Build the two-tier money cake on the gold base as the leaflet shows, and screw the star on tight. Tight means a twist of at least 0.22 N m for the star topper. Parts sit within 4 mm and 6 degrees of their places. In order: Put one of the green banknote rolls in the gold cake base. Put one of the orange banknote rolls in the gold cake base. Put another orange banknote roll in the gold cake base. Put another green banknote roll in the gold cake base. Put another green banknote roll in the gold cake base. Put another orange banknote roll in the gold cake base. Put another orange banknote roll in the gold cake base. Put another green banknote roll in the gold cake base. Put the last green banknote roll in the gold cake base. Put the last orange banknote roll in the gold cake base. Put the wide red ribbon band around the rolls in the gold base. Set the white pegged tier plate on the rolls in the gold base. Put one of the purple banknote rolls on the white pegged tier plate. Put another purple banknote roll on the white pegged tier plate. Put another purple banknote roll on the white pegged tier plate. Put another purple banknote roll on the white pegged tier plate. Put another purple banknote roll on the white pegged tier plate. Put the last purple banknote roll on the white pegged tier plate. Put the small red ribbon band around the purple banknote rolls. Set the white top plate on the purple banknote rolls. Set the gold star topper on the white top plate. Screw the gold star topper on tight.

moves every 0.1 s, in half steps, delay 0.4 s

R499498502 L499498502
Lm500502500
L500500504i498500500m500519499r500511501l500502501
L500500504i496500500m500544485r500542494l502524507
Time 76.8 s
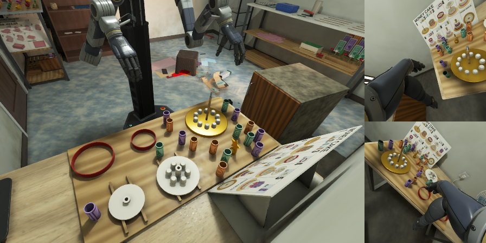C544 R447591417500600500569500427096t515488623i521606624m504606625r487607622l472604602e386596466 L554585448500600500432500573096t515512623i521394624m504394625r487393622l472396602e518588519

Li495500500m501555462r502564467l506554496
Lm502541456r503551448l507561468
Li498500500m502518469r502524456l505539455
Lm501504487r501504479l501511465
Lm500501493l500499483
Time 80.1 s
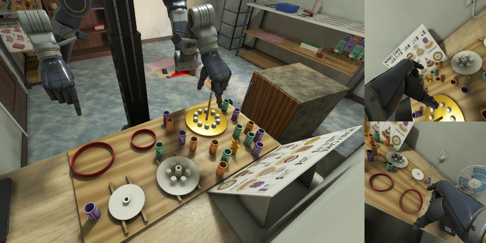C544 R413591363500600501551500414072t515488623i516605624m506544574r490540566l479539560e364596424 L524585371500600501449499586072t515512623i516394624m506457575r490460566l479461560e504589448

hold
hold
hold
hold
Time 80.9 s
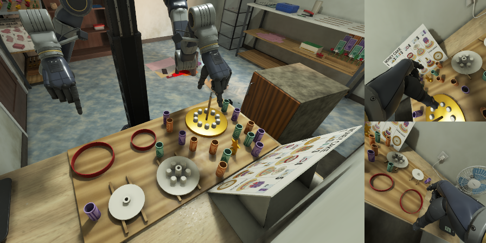C544 R414591364500600500552500414072t515488623i516605624m506544574r490540566l479539560e364596424 L524585372500600500449500586072t515512623i516394624m506457575r490460566l479461560e505588448

E580525
E576523
E551516
hold
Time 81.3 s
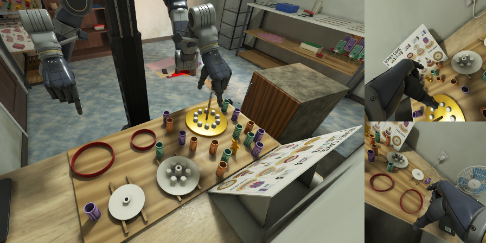C544 R414591364500600500552500414072t515488623i516605624m506544574r490540566l479539560e364596424 L524585372500600500449500586072t515512623i516394624m506457575r490460566l479461560e505588448

hold
hold
hold
hold
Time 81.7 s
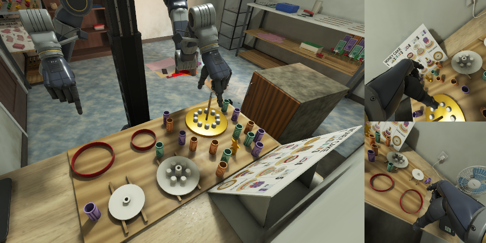C544 R414591364500600500552500414072t515488623i516605624m506544574r490540566l479539560e364596424 L524585372500600500449500586072t515512623i516394624m506457575r490460566l479461560e505588448

hold
L501498503
R501502503
R501510503e499510497 Le502504492
R501516503e498518496 L501498503e503508488
R501522503e498524496 Le505510484
R501528503e499530497 Le504512482
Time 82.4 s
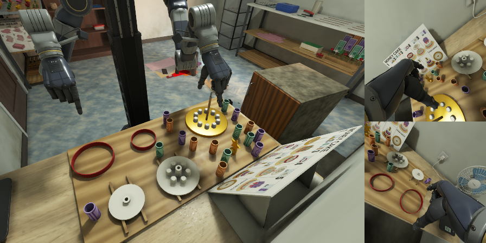C544 R414591364500600500552500414072t515488623i516605624m506544574r490540566l479539560e364596424 L524585372500600500449500586072t515512623i516394624m506457575r490460566l479461560e505588448

R501534503e499534497 Le505514480
R501536503e499536497 L501496503e506514478
R499536502e499538497 Le506514478
R499538502e499540497 Le506514478
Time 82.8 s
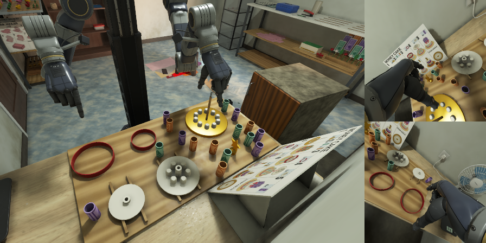C544 R414595364500600500552500414072t515488623i516605624m506544574r490540566l479539560e364599425 L524585372500600500449500586072t515512623i516394624m506457575r490460566l479461560e505590446

R501538503e498540496 Le506514478
R501534503e498536496 Le505512480
R501530503e499532497 Le503510483
R501526503e501528498 L501500503e503508488
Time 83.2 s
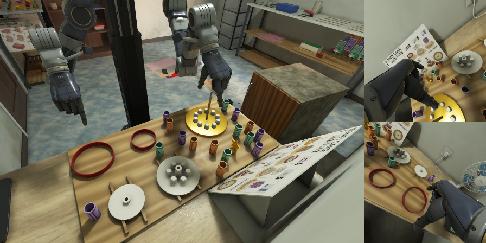C544 R413604364500600500551500414072t515488623i516605624m506544574r490540566l479539560e364608425 L525585372500600500449500586072t515512623i516394624m506457575r490460566l479461560e506594442

R501520503e501522498 Le504508490
R501514503e498514499
Re498506499
L500500504
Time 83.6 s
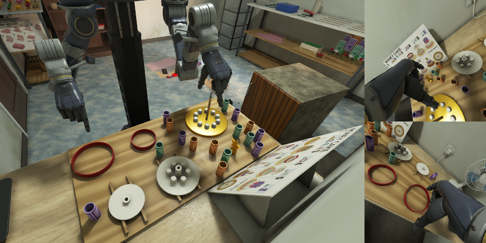C544 R414612364500600500552500414072t515488623i516605624m506544574r490540566l479539560e364616424 L525584372500600500449500586072t515512623i516394624m506457575r490460566l479461560e507596438

hold
hold
hold
R516502508501498498500t500502501i500498501 L513512506499502502500t500499500i500501500
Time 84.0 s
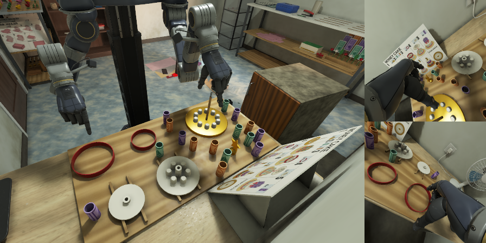C544 R414614364500600500551500414072t515488623i516605624m506544574r490540566l479539560e364619424 L525585372500600500449500586072t515512623i516394624m506457575r490460566l479461560e508597436

R534504514502496497500t500506502i500494502m500500499r500500499l500500499 L527524509497504505500t500494502i500506502m501500498r500500499l500500499
R562504521501492494500t500505501i500496501m501500500r500501500 L550544514493506507500t500497501i500502501m501500500
R586506529502488492500t500505501i500496501r500500499 L568560518492508509500t500492501i500509501
R600510533502486492500m500500501r500500501 L580570523491508511500t500495500i500506500m500500501
R604512533504486490500t500505500i500495499l500500501e526502469 L582572522490510513500t500492500i500512500l500500501
